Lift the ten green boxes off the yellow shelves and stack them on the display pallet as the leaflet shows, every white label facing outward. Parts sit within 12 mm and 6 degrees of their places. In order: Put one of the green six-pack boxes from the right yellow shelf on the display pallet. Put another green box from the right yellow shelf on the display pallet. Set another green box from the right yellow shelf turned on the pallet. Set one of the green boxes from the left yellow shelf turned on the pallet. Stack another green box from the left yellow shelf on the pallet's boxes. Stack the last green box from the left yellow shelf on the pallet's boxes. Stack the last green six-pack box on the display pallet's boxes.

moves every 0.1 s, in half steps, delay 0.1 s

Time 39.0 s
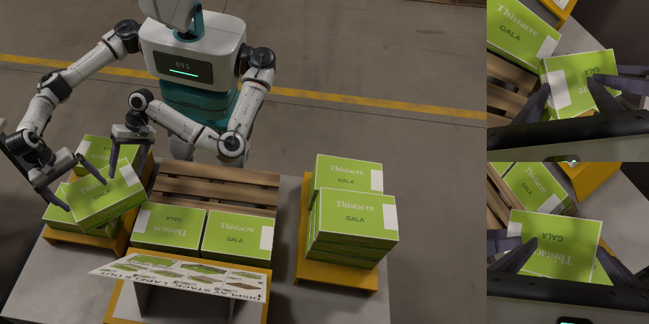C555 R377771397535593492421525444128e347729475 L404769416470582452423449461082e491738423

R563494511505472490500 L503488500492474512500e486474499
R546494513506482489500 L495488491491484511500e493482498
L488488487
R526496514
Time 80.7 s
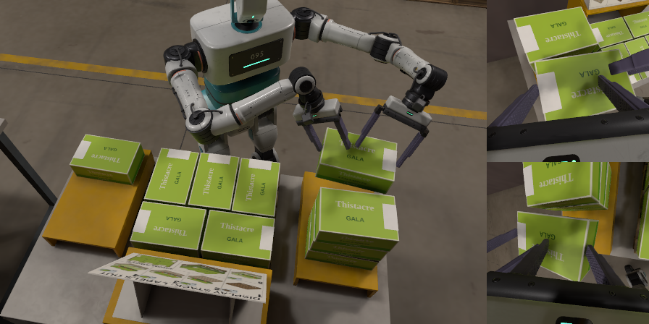C555 R573739426547586480419551530081e474710423 L604740418461585463411476539128e622713511

R518450505495532486500 L455454495501538510500
R517472501495528486500 L458476498501532510500
R519484494492518485500 L463488504502522509500
L467488508502512509500
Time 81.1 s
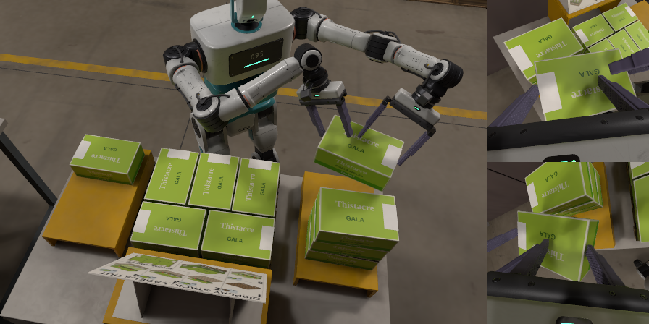C555 R572730429542586471427551546081e480703426 L602731415454584472421476556128e613705500

R518488487494506487500
hold
hold
hold
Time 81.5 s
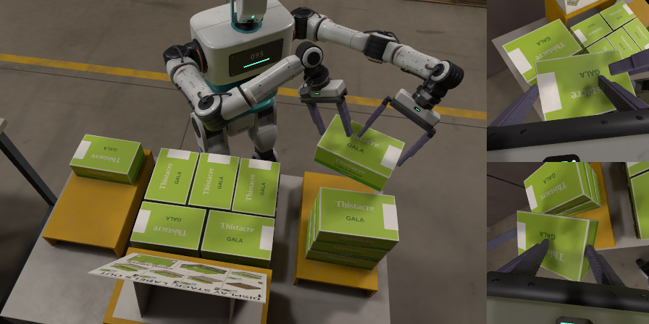C555 R573730430541586470428551547081e480702427 L602730415454585472422477558128e612704499

L470492511 B500500495
B500500488
B501500479
R515488484 L467492511 B501500470
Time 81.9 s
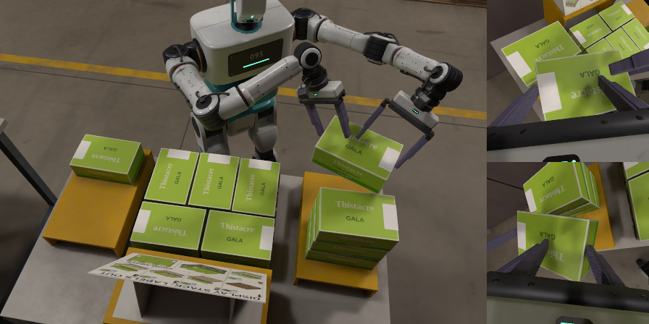C555 R570730428540586468430551549081e479702427 L599730412454584473423477560128e612704497

R514488482 B501500461
L467492511 B501500454
B502500447
B502500440
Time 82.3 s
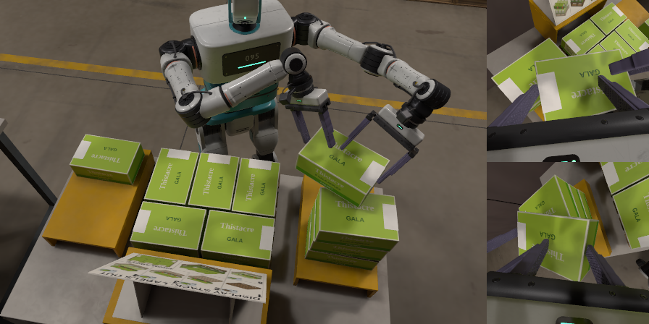C555 R556730419536586464436551558081e467702429 L583730400451585479431477569128e607704484

B502500434
R511488482 B502500430
B502500426
L472490520 B503500422
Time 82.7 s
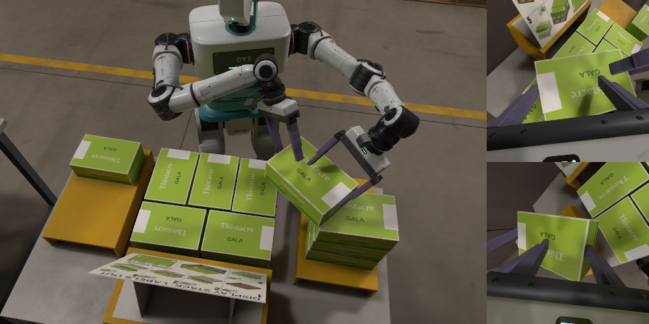C555 R532730408528586457449551569081e447702436 L554731384448585490447477581128e595704462

B503500420
B502499419
B502499419
B502500419
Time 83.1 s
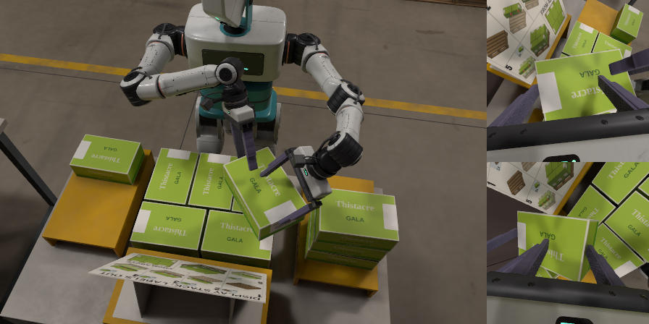C555 R501730402517586452468551580081e425702449 L516731373447585503468476592128e575704440

B503500421
B503500423
B502500427
B502500432
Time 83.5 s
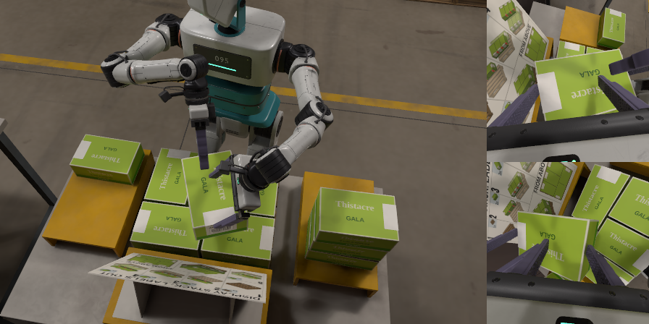C555 R473730403506586449485551585081e407702468 L482730372449585514488477596128e550704422

B502500437
B502500443
L493492531 B501500450
B501500457
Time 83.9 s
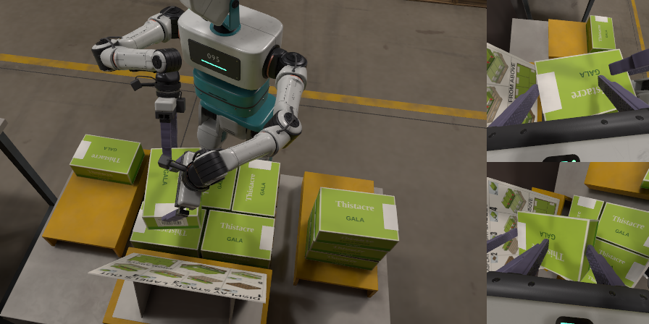C555 R446730410495586449503551586081e396702486 L448730377453585525509477597128e528704413

R500488479 L497490532 B501500465
R498488477 B501500473
B501500482
R497488476 L500492530 B500500491
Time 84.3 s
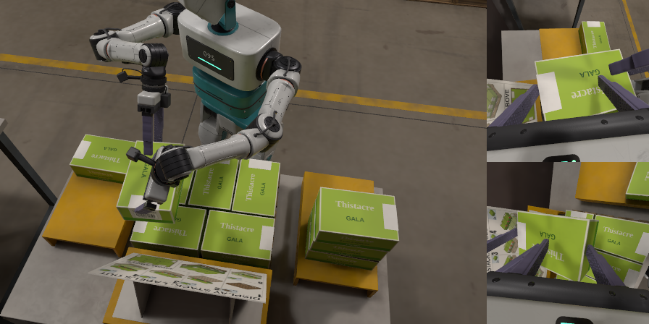C555 R435730415491586450511551585081e392702496 L434730382455585529518477596128e515704410

hold
R498488477
hold
hold
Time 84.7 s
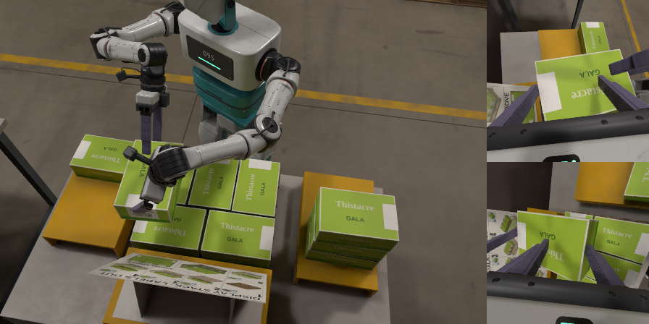C555 R434730416490586450513551585081e392702498 L433730383455585530519477595128e513704409

hold
hold
R493486480 L497490532
R485486484484506501500 L488488535511510501500
R480492486484508501500 L479494540510514502500
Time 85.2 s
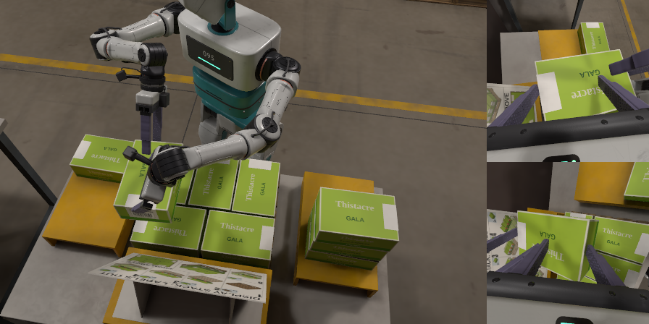C555 R434730416490586450513551585081e392702498 L432730383455584530519477595128e513704409

R481528485 L479530540
R484566482487508501500 L487570536510510499500
R489588478 L494592532
R491590478 L494594532
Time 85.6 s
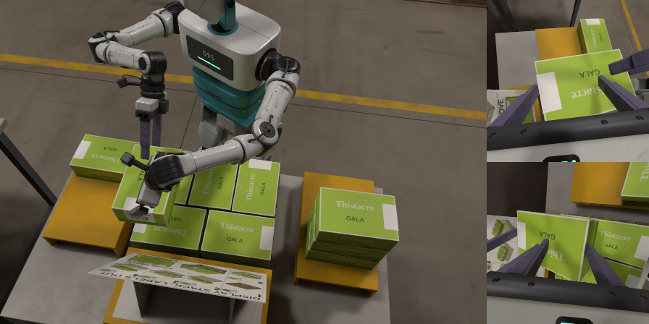C555 R431741417488586450515551584081e389707499 L429741384456585531522477595128e512708409

R491590478 L495594534
R493588480 L497594535
R491580478 L498588534513506499500
R493566477486502502500 L500578533
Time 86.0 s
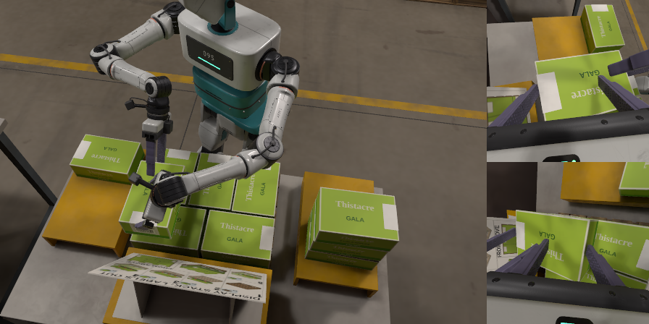C555 R431763417488586450515551585081e386720501 L428763385456584531523477595128e517721407

R493546477 L498558534
R493528480 L498538531
R495512486487504501500 L497520521507504499500
R498504494493502501500 L498508510504502499500
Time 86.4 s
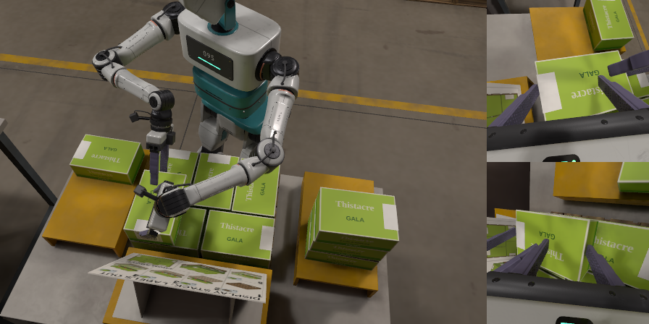C555 R431775417488586450515552584080e385727502 L428775384456584531523477595128e518728407

R500504503497500500500 L499500501503502500500
R501502510500500500500 L499494496503502500500
R502484511e497484500 L499478493
R501458504 L502458496
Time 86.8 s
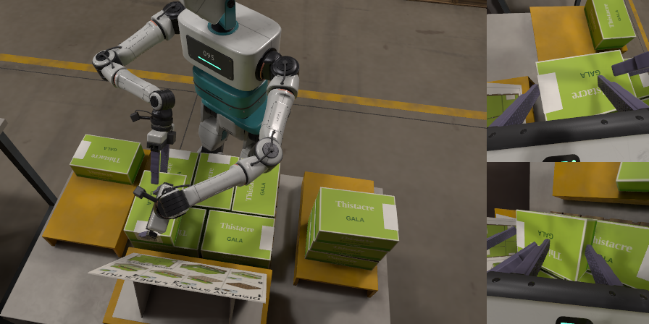C555 R432775418488585449515552584077e385729503 L428775384456584531523477595126e517728408

R500436500 L500436500500500500500
R500422500 L500422503
R499412501 L499414501
R500412500 L500412500
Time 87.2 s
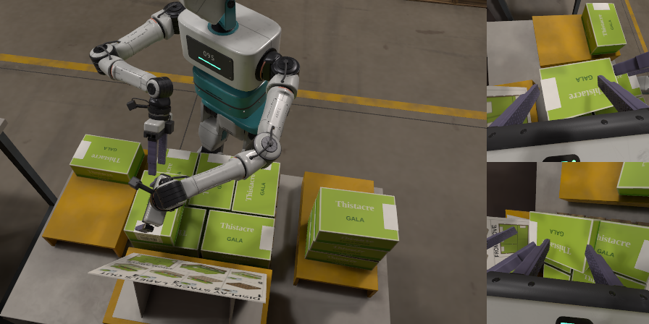C555 R431761419488585449515552584077e385721502 L428760383456584531523477595126e515722407

R501422499 L500422500
R500438500 L500440500
R500464500 L500466500
hold
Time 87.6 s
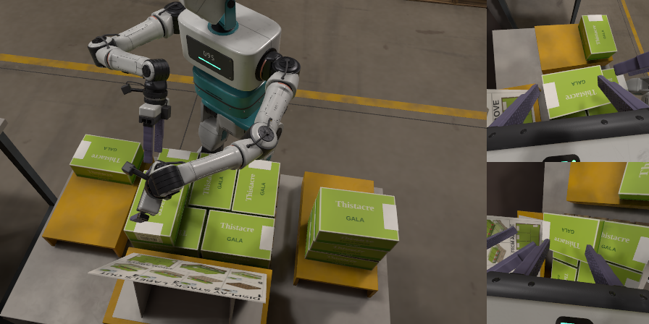C555 R432745419488585449515552584077e386712501 L428745383456584531523477594126e512712409

hold
hold
B499500501
B493500506
B483500516
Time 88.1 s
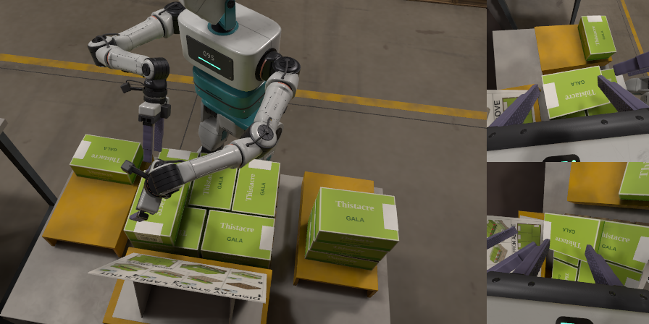C555 R432745419488585449515552584077e387712500 L428744383456584531523476594126e512711409

B470499527
R505496503 L507496502 B458499537
B449498545
B442497552
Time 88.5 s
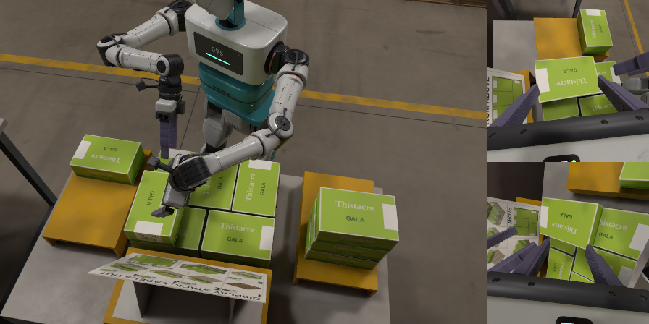C555 R447745424492585449509552585077e396712502 L446745388454584528516476596126e528711420

L503498500 B438497556
R501498501 L501498501 B436497558
B437497557
B441497554
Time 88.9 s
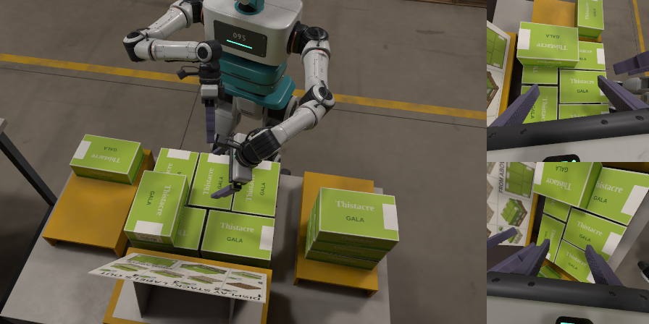C555 R480745439501585448494552585077e417711508 L486744404450584520499476597126e560711449

L497500500500500500500 B447497548
B455497541
B465498532
R497502497 L496502498 B476500522
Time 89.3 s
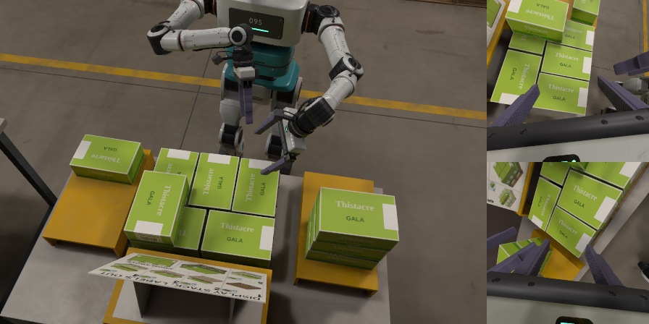C555 R507744458508585448482552583077e434711516 L517744424447584512485477596126e585712479

B489500511
R496504496 B502500507
R495502497 B515500514
L497504497 B528501528
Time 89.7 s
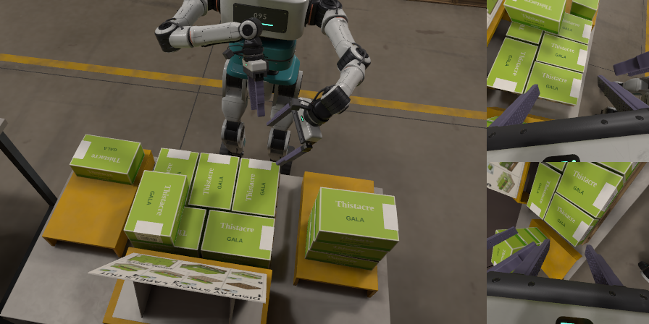C555 R514744464511585448478553582077e439712518 L526744430447584509480477595126e591712488

R504502496 L504502496 B540502542
B549503552
R503502497 B556503560
B561503565
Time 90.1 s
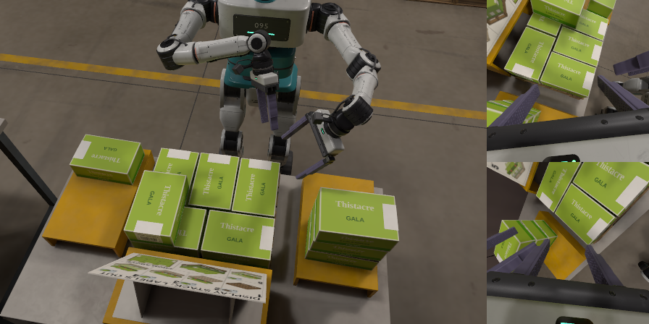C555 R526745447517585450469552579077e445712493 L542744415446584503470477592126e600711481

B563504566
L503502500 B561504565
B557504561
B550503553
